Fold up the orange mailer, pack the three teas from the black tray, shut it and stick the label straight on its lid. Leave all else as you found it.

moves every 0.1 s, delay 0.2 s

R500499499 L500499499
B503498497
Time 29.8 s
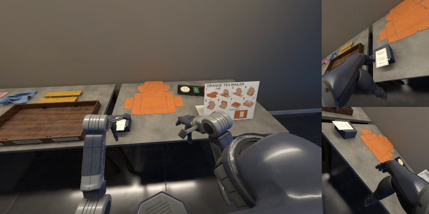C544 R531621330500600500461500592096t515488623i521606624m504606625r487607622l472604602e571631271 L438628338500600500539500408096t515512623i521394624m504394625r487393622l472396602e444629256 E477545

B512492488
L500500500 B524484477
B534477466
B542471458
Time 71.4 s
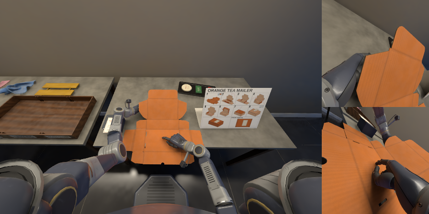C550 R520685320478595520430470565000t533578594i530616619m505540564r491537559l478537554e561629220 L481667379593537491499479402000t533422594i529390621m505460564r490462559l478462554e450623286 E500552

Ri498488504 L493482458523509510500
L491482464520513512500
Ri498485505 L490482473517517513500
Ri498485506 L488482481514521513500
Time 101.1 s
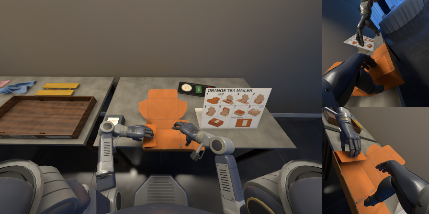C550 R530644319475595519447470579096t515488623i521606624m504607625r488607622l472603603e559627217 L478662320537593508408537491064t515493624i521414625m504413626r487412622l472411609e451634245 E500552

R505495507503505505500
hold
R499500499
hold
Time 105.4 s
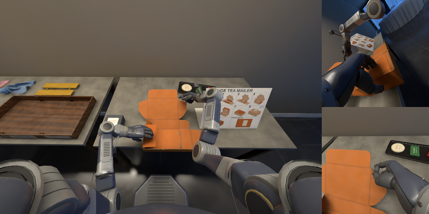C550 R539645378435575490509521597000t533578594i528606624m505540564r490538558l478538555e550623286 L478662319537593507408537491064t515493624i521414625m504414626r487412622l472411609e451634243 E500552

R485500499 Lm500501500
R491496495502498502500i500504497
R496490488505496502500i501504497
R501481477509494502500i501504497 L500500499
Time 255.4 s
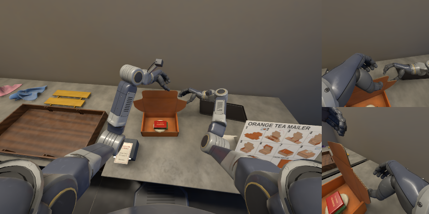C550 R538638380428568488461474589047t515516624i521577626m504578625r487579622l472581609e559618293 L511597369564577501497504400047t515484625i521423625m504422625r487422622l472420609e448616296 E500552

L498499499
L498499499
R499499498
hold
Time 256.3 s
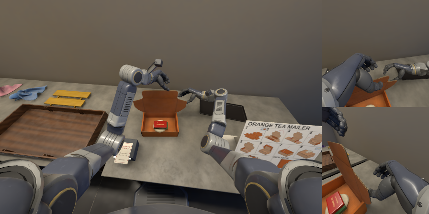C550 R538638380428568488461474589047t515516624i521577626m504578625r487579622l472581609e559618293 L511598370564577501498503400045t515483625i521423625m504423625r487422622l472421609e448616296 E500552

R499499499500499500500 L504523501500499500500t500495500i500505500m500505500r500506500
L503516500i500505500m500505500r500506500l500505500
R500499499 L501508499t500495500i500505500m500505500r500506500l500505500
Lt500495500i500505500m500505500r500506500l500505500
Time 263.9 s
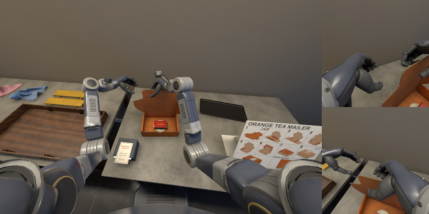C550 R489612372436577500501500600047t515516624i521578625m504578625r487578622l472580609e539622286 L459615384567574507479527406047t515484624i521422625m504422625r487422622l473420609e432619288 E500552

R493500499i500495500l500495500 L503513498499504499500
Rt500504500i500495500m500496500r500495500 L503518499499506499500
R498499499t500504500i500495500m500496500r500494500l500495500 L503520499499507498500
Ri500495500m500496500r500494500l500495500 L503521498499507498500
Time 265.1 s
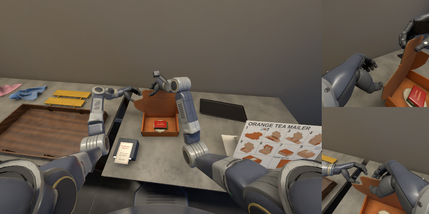C550 R486612372436577500501500600022t515527624i521562625m504565625r487559622l472564609e539621286 L462637382571569487460525412047t515484624i521422625m504422625r487422622l473420609e432616292 E500552

R501502499t500504500i500495500m500496500r500494500l500495500 L501500497
Rt500505500i500494500m500496500l500495500 L501499490
R501500498t500505500i500494500m500496500l500494500 L502499481
Rt500505500i500495500m500496500 L503498474
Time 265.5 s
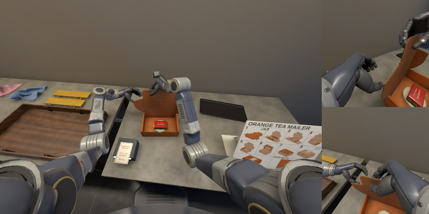C550 R486613372436577500501500600012t515531624i521556626m504560625r487552622l472558609e539622285 L463638382572568486459526413047t515484624i521422625m504422625r487422622l473420609e432616293 E500552

Rt500499500m500496500 L505498472
Rm500496500 L509499475e503513480
Rm500495500 L514499481t502501500
Rm500495500 L519499486
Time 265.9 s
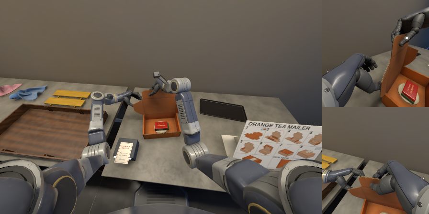C550 R486613372436577500500500600006t515532625i521551626m504556625r487551622l472553609e539622285 L464637372572568486459526413046t514484624i521422625m504422625r487422622l473420609e434622285 E500552

Rt501519495i500491497m500498499r500496500l500499500 L522499491
Rt504535487i499483492m500496496 L524500496t503502500
Rt506545479i498479489m500494495l501498499 L525500500t505502501
Rl501497499 L523500501t508503501
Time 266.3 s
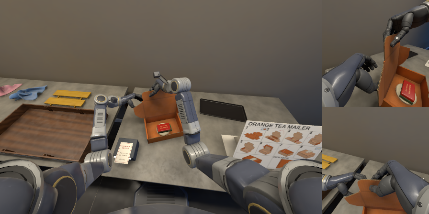C550 R486613371436577499500501600005t514529625i521546624m504551625r487549622l472553609e539622285 L471637367571569487459526413045t511482624i521422625m504422625r487422622l473420609e436626278 E500552

Ri499482491 L518500501t511503501
Rl500499500 L507499500t512502501
Ri498481489 L496499499t513502501
Rt508540480 L488499498t514501501
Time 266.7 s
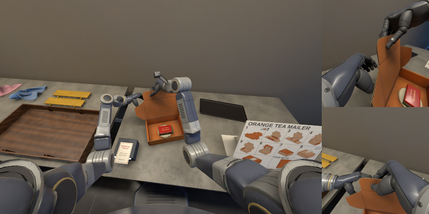C550 R487613371436577498499502600000t512533624i520545624m504547621r487547622l472550609e539621286 L478638368571569486458526413047t509485624i521422625m504422625r487422622l473420609e438626279 E500552

Rl500499500 L486499498t513502500
Rr502495497 L491499498t511503500
Lt508505500
R502499501 Lt506506500
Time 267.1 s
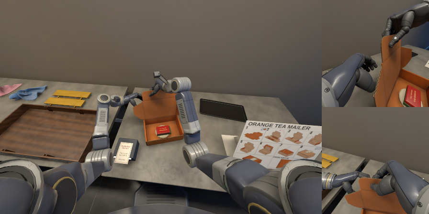C550 R486613371436577498499502600000t514533624i521545624m504547621r487547622l472551609e539621286 L473638368572568486458526413043t518481624i521422625m504422625r487422622l473420609e437626279 E500552

Lt505507500
L500498499t504508500
L497498502t503509501
L494499505
R502499498r500497498l501498500 L492499506t502508501
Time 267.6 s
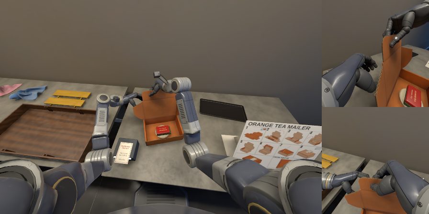C550 R486613371435576498499502600000t514533624i521545624m504547621r488546621l472550609e539621286 L473637369572568486458526413044t519482624i521422625m504422625r487422622l473420609e437626279 E500552

R502498494501501500500 L491499505t501506500
R503497488500500500500 L491499502t500504500
R503496484t506538481i497479488m501496498r501496498l501498499 L492499498500499500500t499502499
R502496481500499500500 L492499494500498500500t498500499
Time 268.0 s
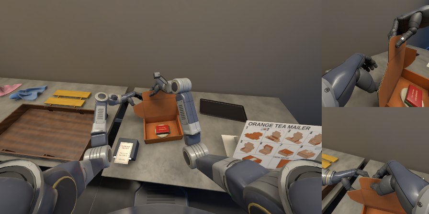C550 R487613370436576499499501600000t514534624i521546624m504548622r487547622l472549609e539622285 L469637371572568486459526413051t519488625i521422625m504422625r487422622l473420609e436624282 E500552

R502496480500498499500 L492500493500497500500t497497500
R502496482 L493500493t497495500
R502497485499499500500 L495500494499498501500
R501499491 L497500496
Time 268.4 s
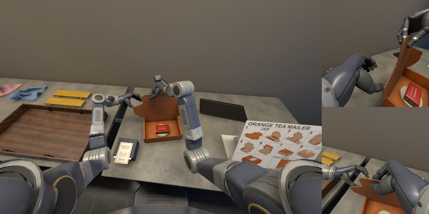C550 R487612362436577497497501600000t514534624i521545624m505548622r488548622l472549609e540624281 L465638370572568488461526411051t517488624i521422625m504422625r487422622l473420609e435625280 E500552

L499499498500500500500
hold
hold
L501499499
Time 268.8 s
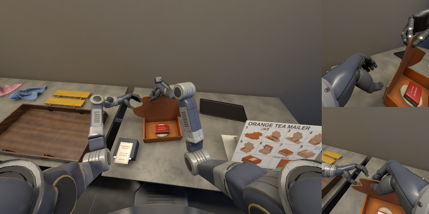C550 R488612359436577496496502600000t514534624i521545624m505547621r488548622l472549609e541625280 L464638368572568488462525411047t516485624i521422625m504422625r487422622l473420609e435625279 E500552

R501498498
R500498498
hold
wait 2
R501500499 L499499498501499500500
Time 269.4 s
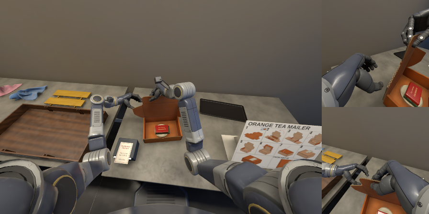C550 R487611359436577496496502600000t514534624i521545624m505547621r488548622l472549609e541625280 L464638368572568488462525411047t516485624i521422625m504422625r487422622l473420609e435625279 E500552

R501502499 L498499497501498500500
R501503498 L498499496501497500500
R501503499 L498499496501497500500
R501503499 L498498497501498500500
R501503499 L498498497500498500500
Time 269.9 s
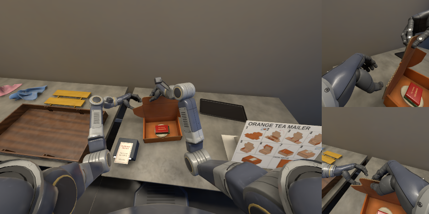C550 R487612359436577496496502600000t514534624i521545624m505547621r488548622l472549609e541625279 L463638368572568491464526410047t516485624i521422625m504422625r487422622l473420609e436626277 E500552

L499499498500499500500
hold
hold
hold
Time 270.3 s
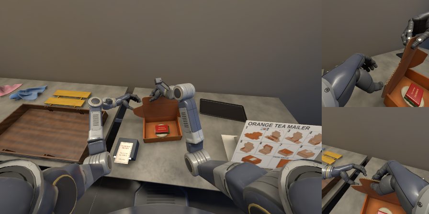C550 R487613360436576497496501600000t514534624i521545624m505547621r488548622l472549609e541626279 L462637367573568493467526409047t516485624i521422625m504422625r487422622l473420609e436627276 E500552

R501505499i497479488l502499500
R501507498 L501499498
R501507498 L502500491
L504500483
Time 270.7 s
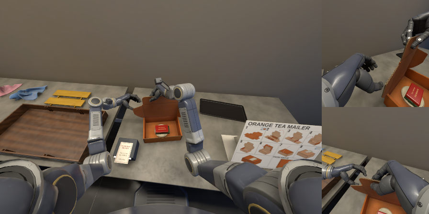C550 R487613360436576497496501600000t514534624i521545624m505547621r488548622l473549609e541626279 L462637367573568493467526409047t516485624i521422625m504422625r487422622l473420609e436627276 E500552

L506500478
Rt506538482l499499500 L508500476
L511500478
L515500482t502505501
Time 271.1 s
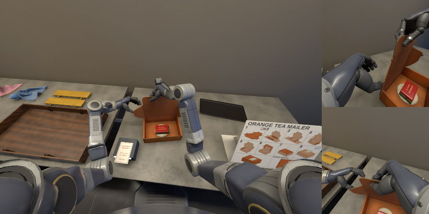C550 R488613360435576497496501600000t514534624i521545624m505547621r488547622l474549609e541626279 L464638360573569494467527409044t514481624i521422625m504422625r487422622l473420609e438629271 E500552

L520500487t503506501
L523500492t503506501
L525501498t504505500
L525500504t504504500
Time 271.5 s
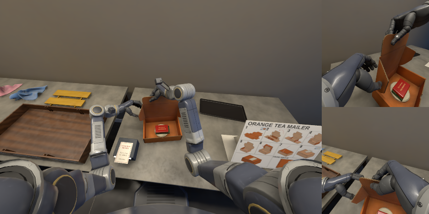C550 R488613360435576497496501600000t514534624i521545624m505547621r488547622l473549609e541626280 L469638354572569494467527409045t513482624i521422625m504422625r487422622l473420609e441632264 E500552

L521500506
L515500505t503500500
R500507499 L504500502
L494499499t503497500
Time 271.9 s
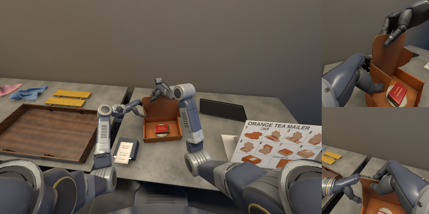C550 R488613360435576497496501600000t514534624i521545624m505547621r488547622l473549609e541626280 L479638355572569493467526409051t515488624i521422625m504422625r487422622l473420609e443632263 E500552

L487499498t502496500
L484499499t501495500
L490499500
L497500500t500495500
